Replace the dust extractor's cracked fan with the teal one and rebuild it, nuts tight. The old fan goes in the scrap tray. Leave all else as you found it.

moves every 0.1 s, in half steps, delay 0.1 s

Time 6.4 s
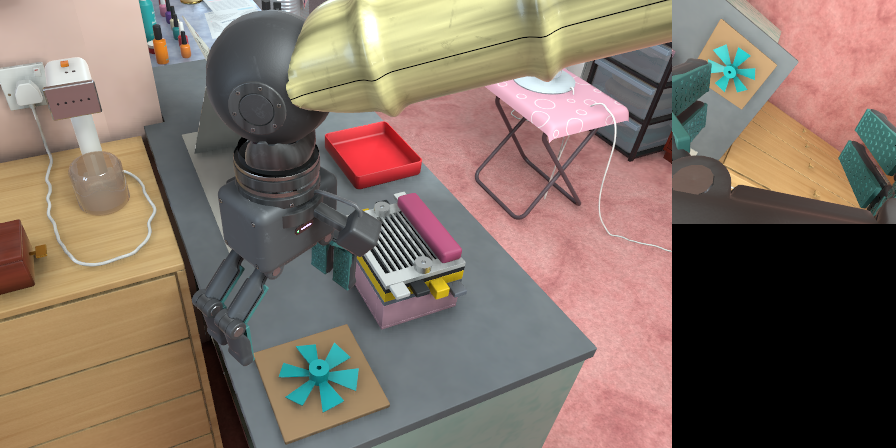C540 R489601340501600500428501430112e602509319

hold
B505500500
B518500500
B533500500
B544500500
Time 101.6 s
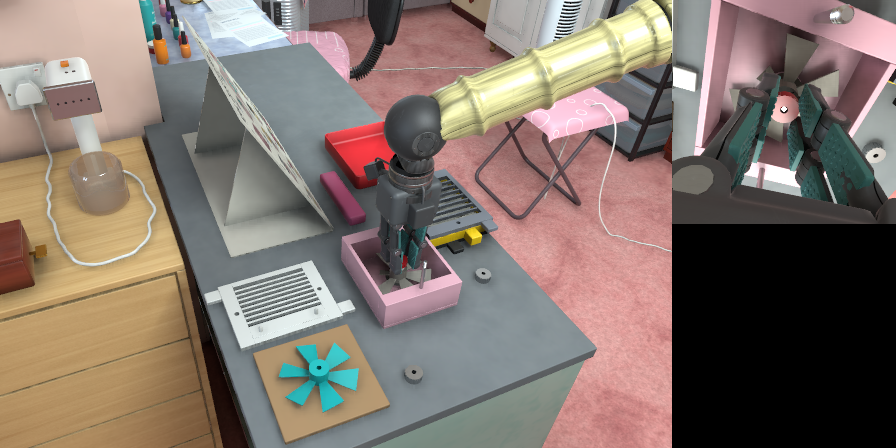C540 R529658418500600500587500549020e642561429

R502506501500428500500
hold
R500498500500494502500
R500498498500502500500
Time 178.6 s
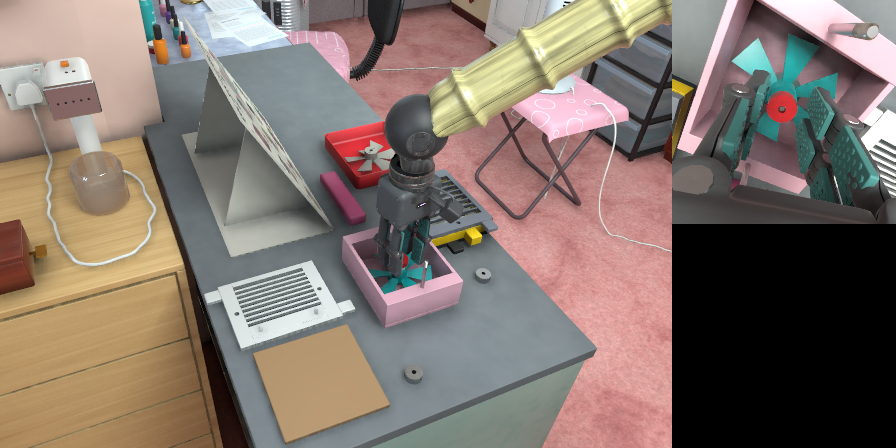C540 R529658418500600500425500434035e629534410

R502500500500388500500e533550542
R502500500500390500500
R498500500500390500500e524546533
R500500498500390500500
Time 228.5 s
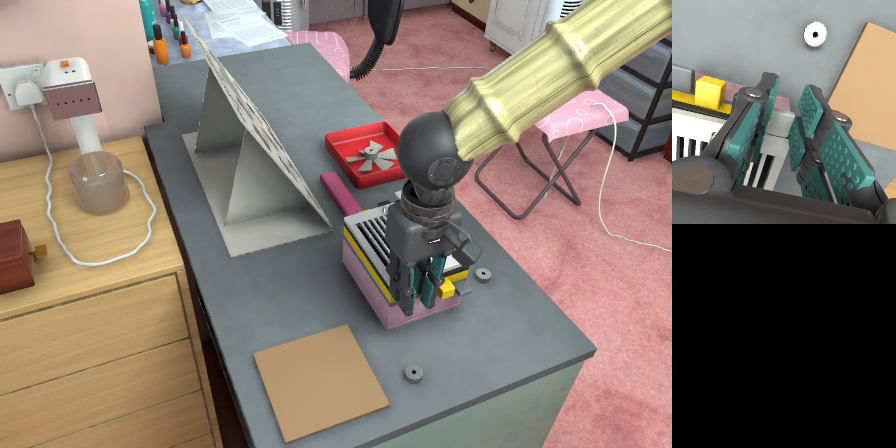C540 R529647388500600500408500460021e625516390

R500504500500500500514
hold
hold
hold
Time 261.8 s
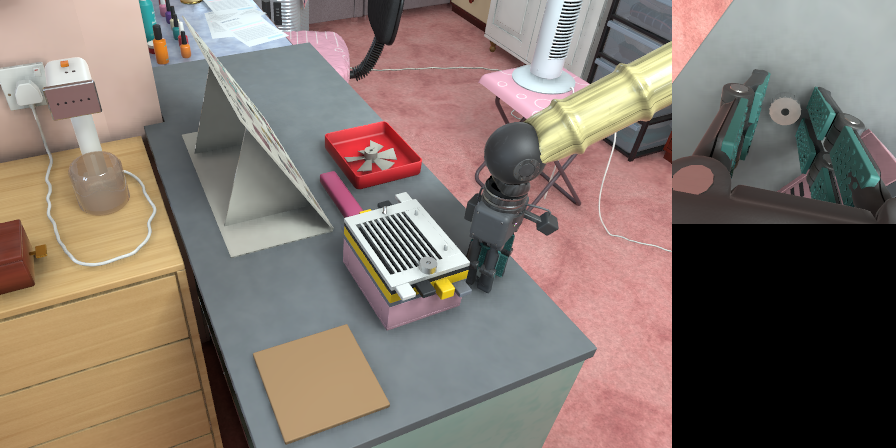C540 R565670420500600500437500422036e669552423

hold
hold
hold
hold
R500476500
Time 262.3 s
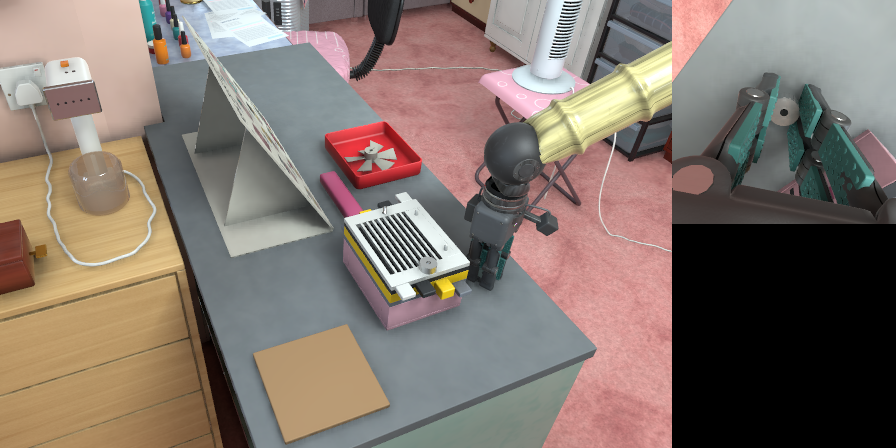C540 R565670420500600500437500422020e669552423

R498450500500498500500e518486489
R492426502502482500500e521486487
R483412504502462500500e519494491
R469408508500434500500e511508502
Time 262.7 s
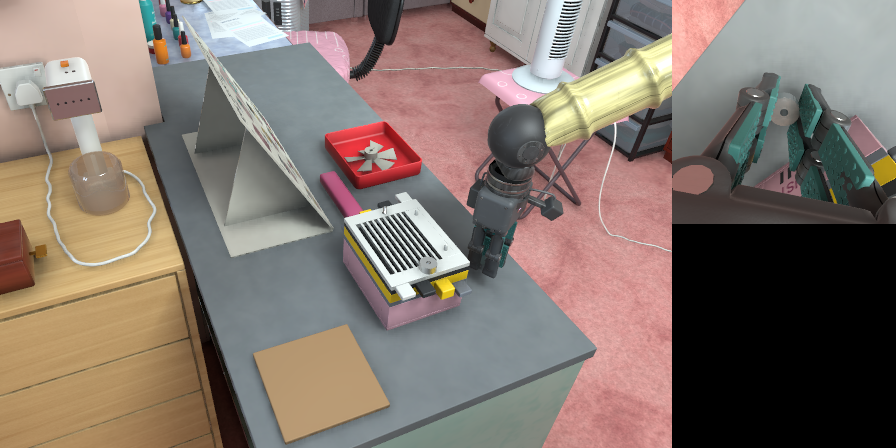C540 R565660420500600500442500419020e673549422

R462410511500412498500e496510507
R458430514500402498500e482512511
R456450513500400500500e474512512
R454470513500398500500e467516516
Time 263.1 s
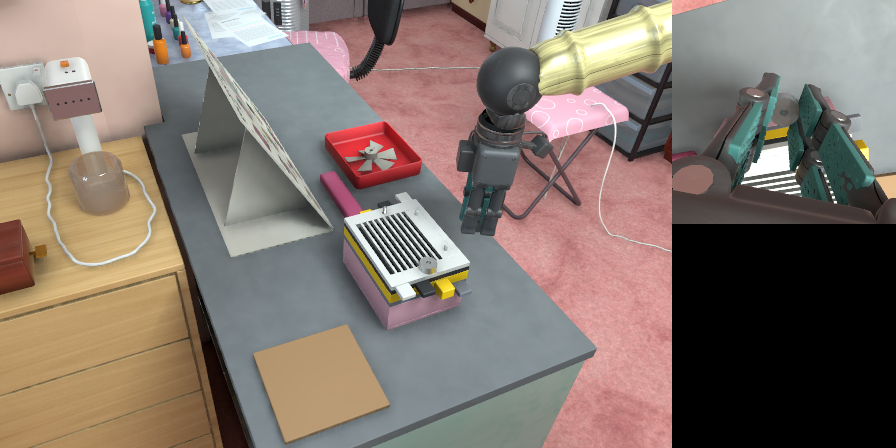C540 R558643422500600500488500401020e673551422

R454484515500396500500e463522519
R454494515500396502500e463524519
R456494513500398502500e465524517
R458492512502400501500e464522515
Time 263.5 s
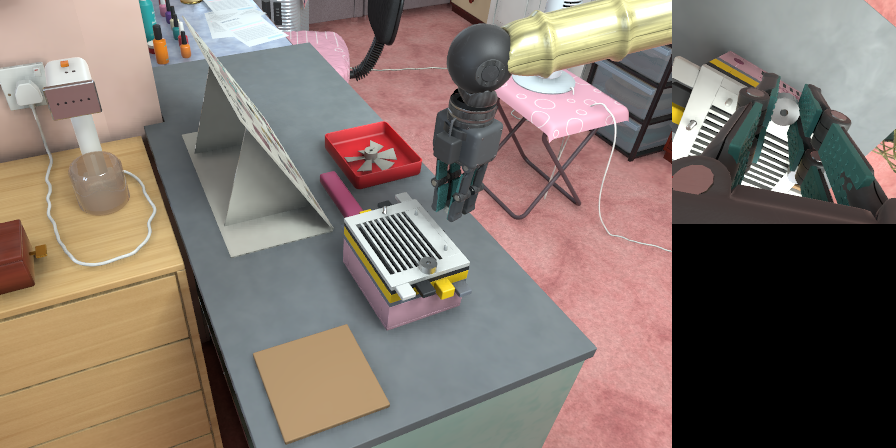C540 R547637426500600499569499427020e665555426

R456492513502402501500e464524515
R456492513500400502500e462522513
R458494514500400500500e462522511
R456492515502400501500e462522511
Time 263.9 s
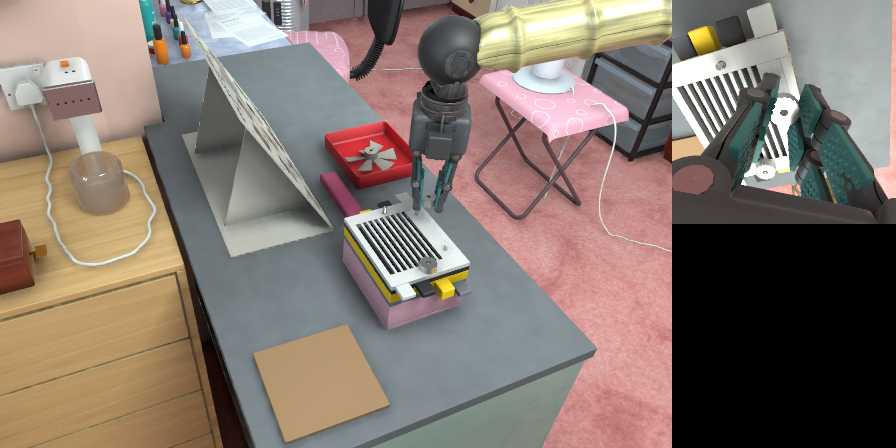C540 R538636429500600500600500493020e657560429

R456492513502400501500e462522511
R457492510500400502500e461520509
R460494512500406500500e463520507
R462494511500414500500e465518506
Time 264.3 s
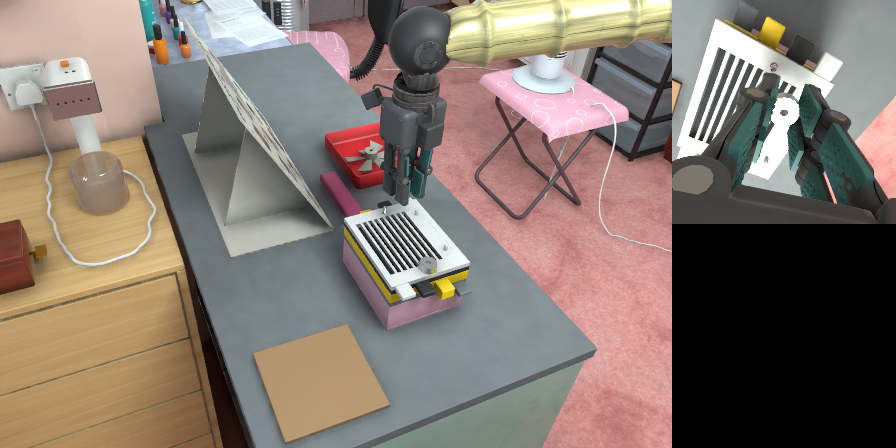C540 R528634431500600500577500564020e648565431

R473494507500440502500e476512504
R490498502502474501500e492506502
Re500502500
R502498500500500500500
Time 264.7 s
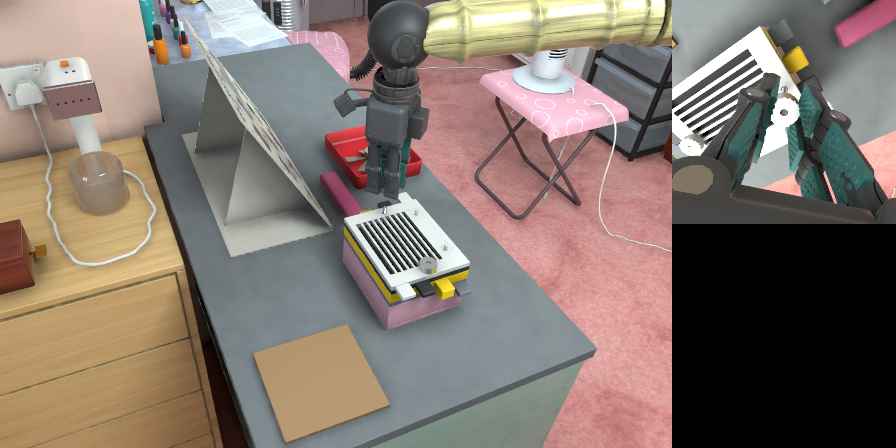C540 R522633433500600500542500591020e643567432

hold
hold
R500512498
R500528498
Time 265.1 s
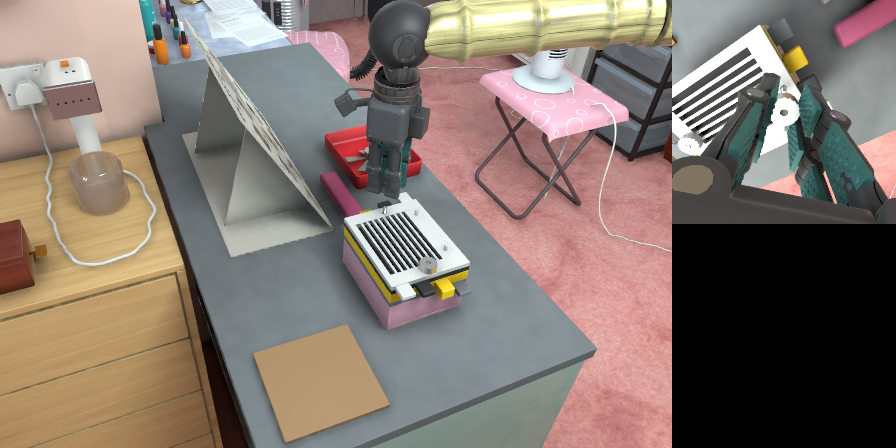C540 R523633433500600500542500591020e643567432

R502538500
R502536500
R501526498
R500518498
